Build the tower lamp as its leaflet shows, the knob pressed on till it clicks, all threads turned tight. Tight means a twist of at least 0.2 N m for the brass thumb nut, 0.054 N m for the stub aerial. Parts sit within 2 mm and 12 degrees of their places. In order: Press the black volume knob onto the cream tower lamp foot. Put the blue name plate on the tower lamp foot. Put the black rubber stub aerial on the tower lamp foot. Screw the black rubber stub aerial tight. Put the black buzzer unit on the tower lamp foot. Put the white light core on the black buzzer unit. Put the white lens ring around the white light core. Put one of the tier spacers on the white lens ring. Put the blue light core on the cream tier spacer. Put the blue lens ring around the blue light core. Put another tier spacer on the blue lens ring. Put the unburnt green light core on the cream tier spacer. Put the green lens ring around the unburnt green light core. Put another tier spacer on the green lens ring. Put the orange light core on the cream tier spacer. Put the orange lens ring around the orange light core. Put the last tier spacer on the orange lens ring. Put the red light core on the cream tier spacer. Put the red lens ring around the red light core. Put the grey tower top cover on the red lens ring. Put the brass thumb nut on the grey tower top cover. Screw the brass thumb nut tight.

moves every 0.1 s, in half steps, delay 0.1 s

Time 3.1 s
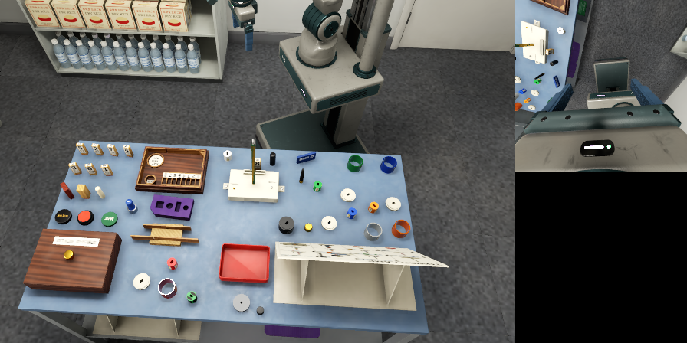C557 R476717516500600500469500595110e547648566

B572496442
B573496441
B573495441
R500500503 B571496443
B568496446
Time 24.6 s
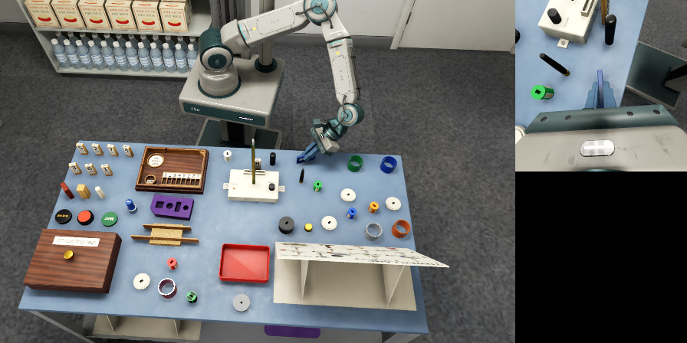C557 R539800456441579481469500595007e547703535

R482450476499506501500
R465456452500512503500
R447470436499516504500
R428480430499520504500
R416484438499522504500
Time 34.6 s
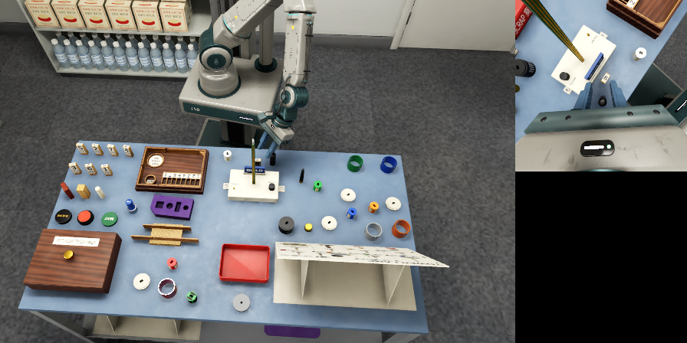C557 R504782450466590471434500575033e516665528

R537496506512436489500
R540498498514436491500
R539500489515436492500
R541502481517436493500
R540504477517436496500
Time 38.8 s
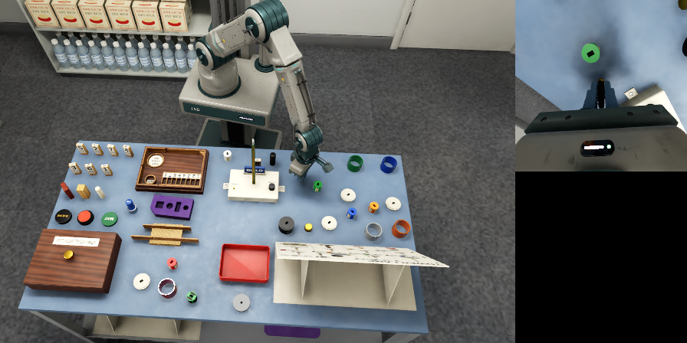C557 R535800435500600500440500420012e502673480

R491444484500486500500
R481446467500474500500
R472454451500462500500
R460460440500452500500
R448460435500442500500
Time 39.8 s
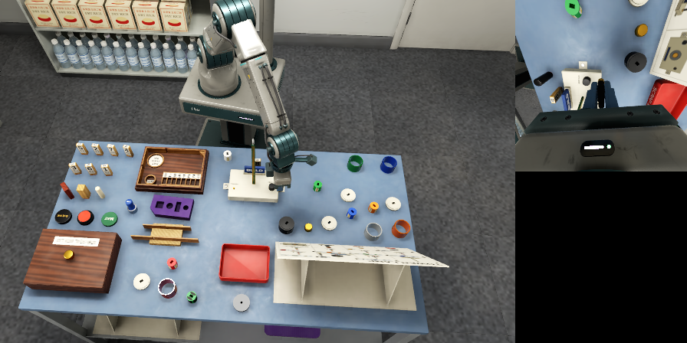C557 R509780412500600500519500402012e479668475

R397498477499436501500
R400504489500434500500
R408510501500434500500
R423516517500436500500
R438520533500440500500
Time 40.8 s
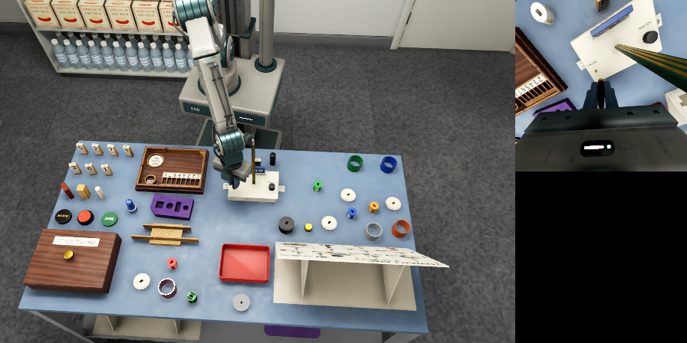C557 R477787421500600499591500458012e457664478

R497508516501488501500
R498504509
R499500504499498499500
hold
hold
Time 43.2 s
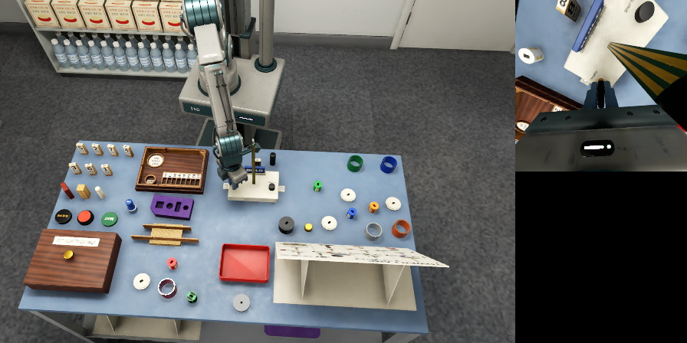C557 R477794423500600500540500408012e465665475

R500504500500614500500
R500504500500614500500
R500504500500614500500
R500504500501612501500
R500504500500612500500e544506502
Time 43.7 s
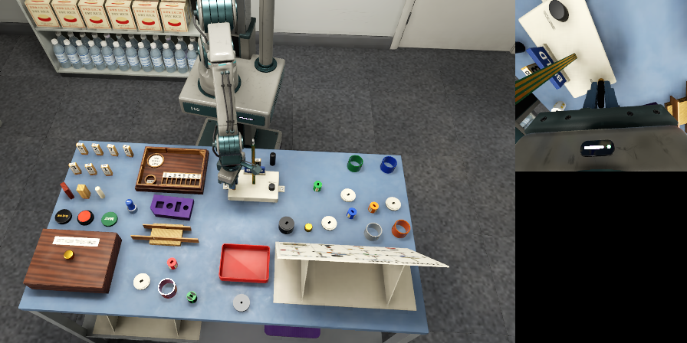C557 R477794423500600500445500417012e474665477

R500504500500614500500
R500504500500614500500
R499504499500614500500
R499504499500614500500
R499504499500614500500
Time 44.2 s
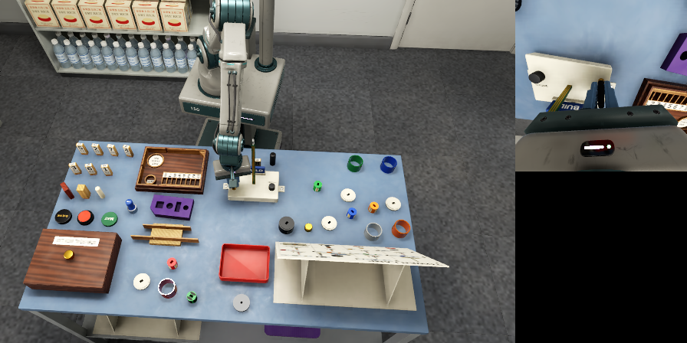C557 R477794423500600500400500501012e484667478

R499504499500614500500
R499504499500606500500e544514505
R499502499500568500500
R499502499500528500500
hold
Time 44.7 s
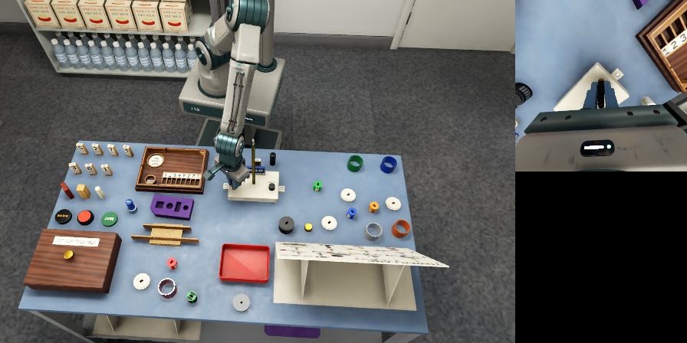C557 R477794423500600500430500572012e492669479

hold
R499502499500500500512
hold
R500502500500494500500
R501500501500456500500
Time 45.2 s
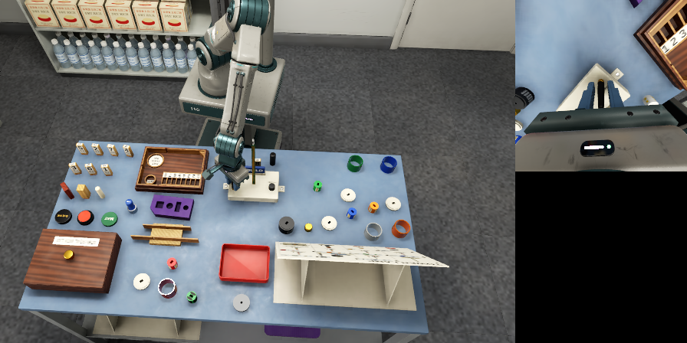C557 R477795423500600500431500572024e492669479

R500500500500414500500
R499500499500392500500
R500500500500388500500
R501500501500388500500
R500498500500388500500
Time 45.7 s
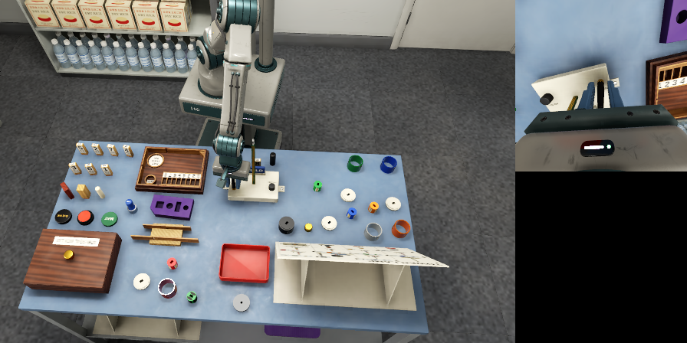C557 R477795423500600500400500501024e482667477

R500500500501388499500e467496495
R500500500501388499500
R500500500500388500500
R500498500500388500500
R500500500500388500500
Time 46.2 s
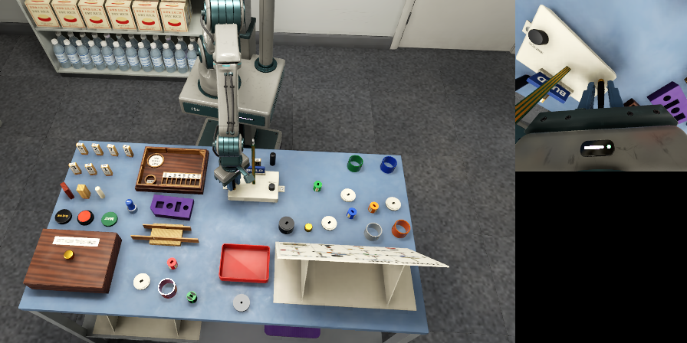C557 R477795423500600500445500417024e473666476

R500500500500386500500
R499500501500386500500
R499500501500388500500
R500500500501388499500
R500500500501388499500e466502493
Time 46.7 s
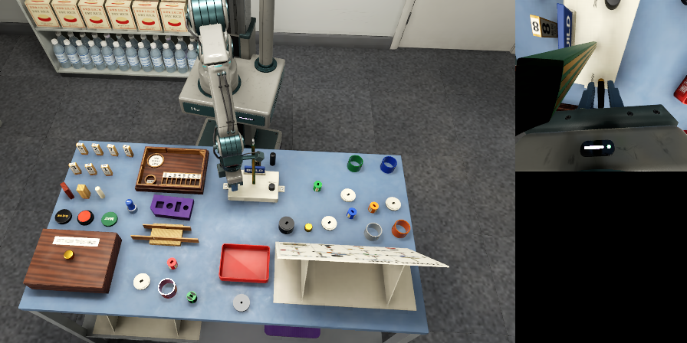C557 R477795423499600500541500409024e463666475

R500500500499388499500
R501500501499388499500
R500500500500388500500
R499500499500396500500
R500500500500432500500
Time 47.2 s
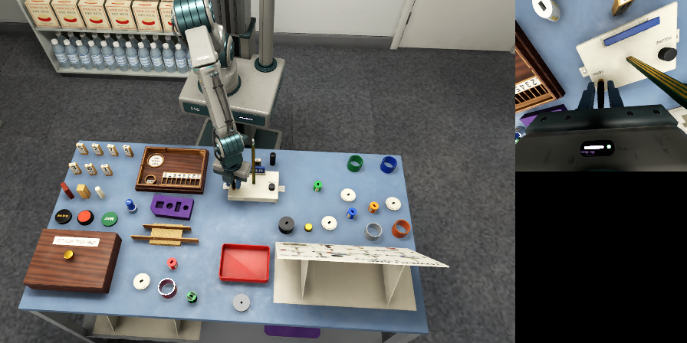C557 R477795423500600500599500485024e453667473

hold
R500500500500496500500
R500500500500500500476
hold
R500498500
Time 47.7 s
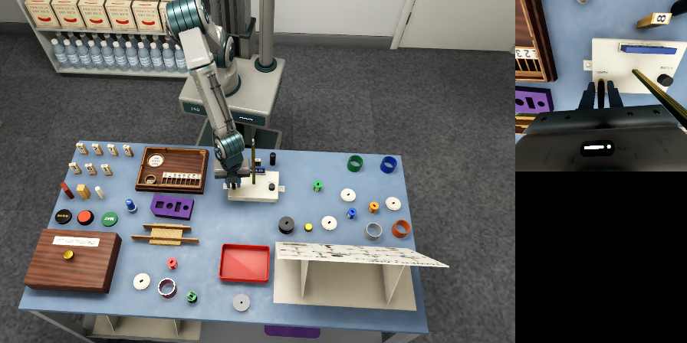C557 R477795423500600500600500506012e452667473

hold
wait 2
R500498500500508500500
R500498500500546500500
R500498500500586500500e534492507
R500498500500608500500
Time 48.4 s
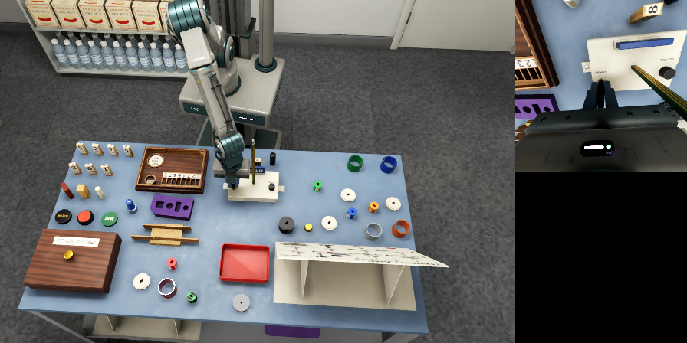C557 R477795423500600500597500476012e455667473

R500498500500612500500
R500498500500612500500
R500498500500612500500
R500498500500612500500
R500498500500612500500
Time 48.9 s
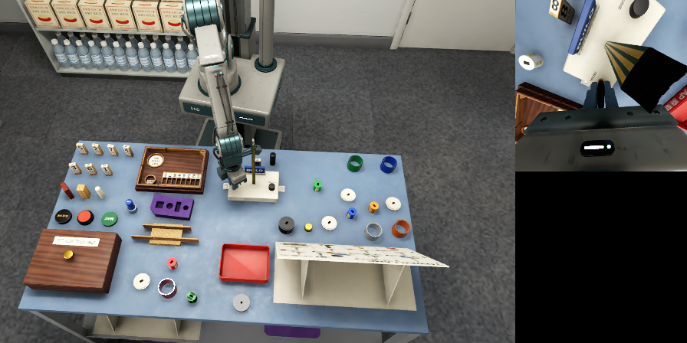C557 R477795423500600500532500405012e465666475

R500498500500612500500e543498509
R500498500500612500500
R500498500500612500500
R500498500500612500500
R500498500500614500500
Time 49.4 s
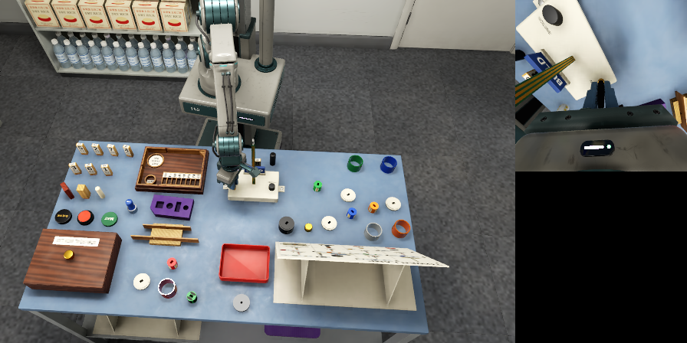C557 R477795423500600500438500422012e474666476

R500498500500614500500
R499498499500612500500
R499498499500612500500
R499498499500612500500
R499498499501612501500e547510507
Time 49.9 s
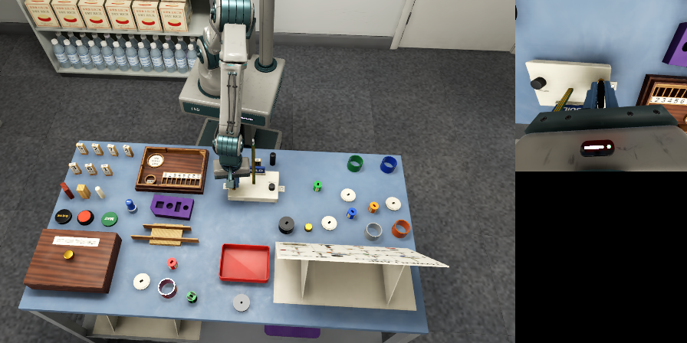C557 R477795423500600500401500511012e483667478

R499498499501612501500
R499496499499606501500
R499496499500568500500
R499496499500528500500
hold
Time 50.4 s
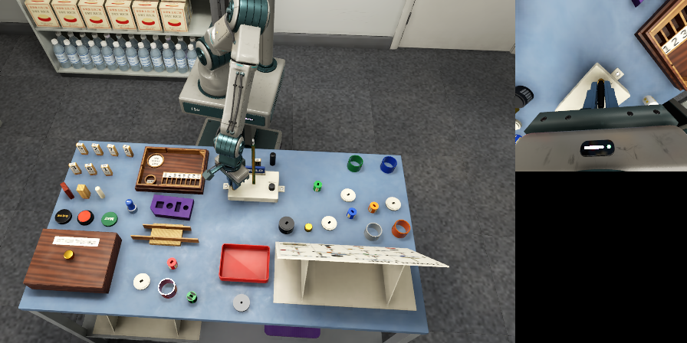C557 R477795423500600500432500573012e491669479

hold
R499496499500498500512
hold
R499498501
hold
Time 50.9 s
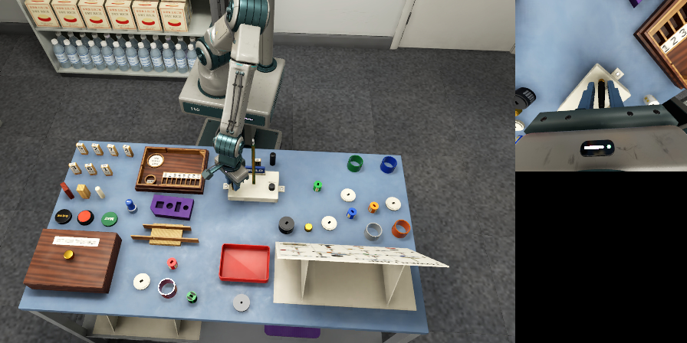C557 R477794423500600500432500573024e491669479

R500502503500492500500
R500500500500454500500
R500500500500414500500
R499500499500392500500
R499500501500388500500
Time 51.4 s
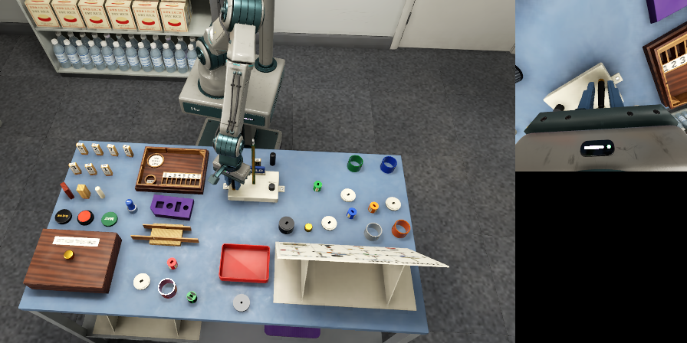C557 R477794423500600500405500531024e486667478

R500498500500388500500
R500500500500388500500e469494496
R500500500500388500500
R501500501500386500500
R500498500500386500500
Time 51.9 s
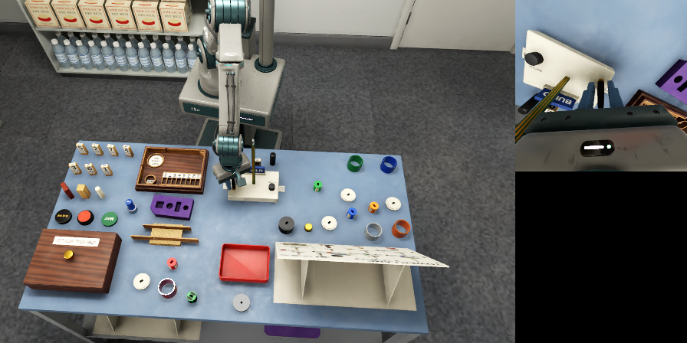C557 R477794423500600500423500436024e476666477

R500500500500388500500
R500500500500388500500
R500500500500388500500
R500500500500388500500e468500493
R500500500500388500500
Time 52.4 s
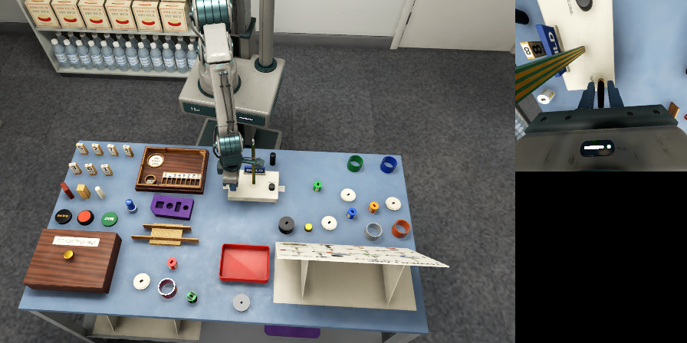C557 R477794423500600500512500401024e467665475

R500500500501388499500
R499500501501388499500
R500500500500388500500
R501500501500388500500e469504496
R500500500500388500500
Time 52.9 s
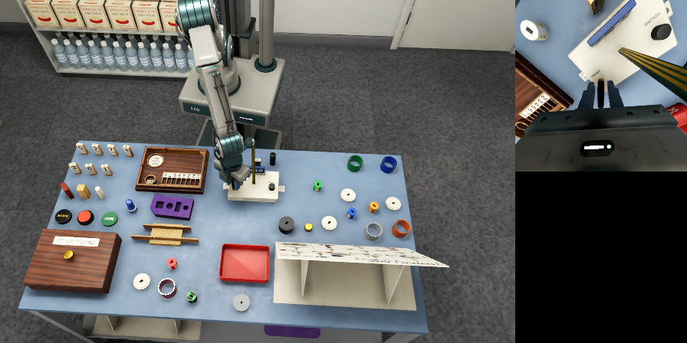C557 R477794423500600500590500457024e458666474

R497500500500394500500
R500500500499432499500
R500500500
R500500500500496500500
R500500500500500500476
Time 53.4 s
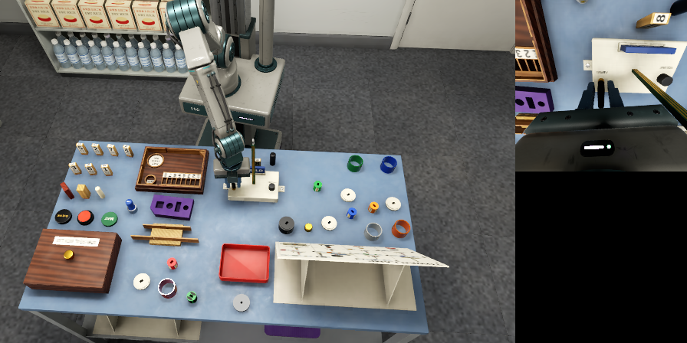C557 R477794423500600500600500506024e452667473

hold
hold
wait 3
R500500500501508499500
R500500500501544499500
R500500500500586500500
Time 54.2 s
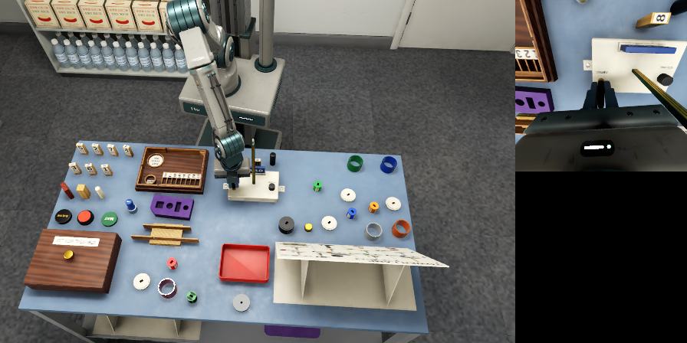C557 R477794423500600500600500501012e453667473

R500500500500608500500
R500500500500612500500
R500500500500612500500e544494507
R500500500500612500500
R500500500500612500500
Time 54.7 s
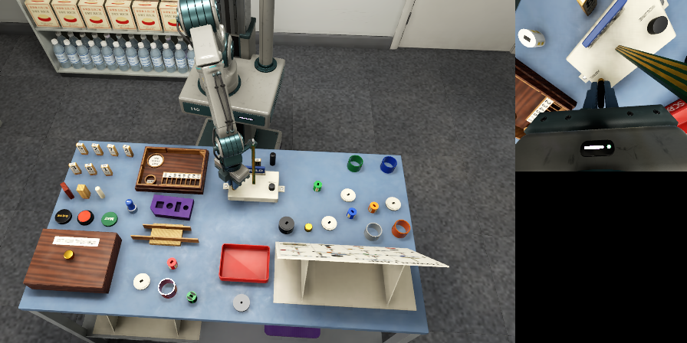C557 R477794423500600500559500419012e463666475

R500500500500612500500
R500500500500612500500
R500500500500614500500
R500500500500614500500
R500500500500612500500
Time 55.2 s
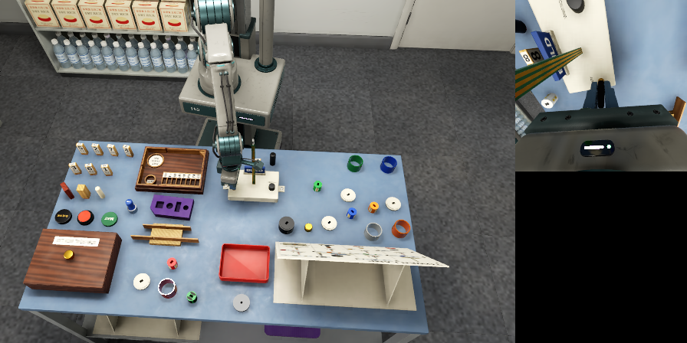C557 R477794423500600500463500407012e472665476

R500500500500612500500e543504506
R500500500500612500500
R499500499500612500500
R499500499500612500500
R499500499500612500500
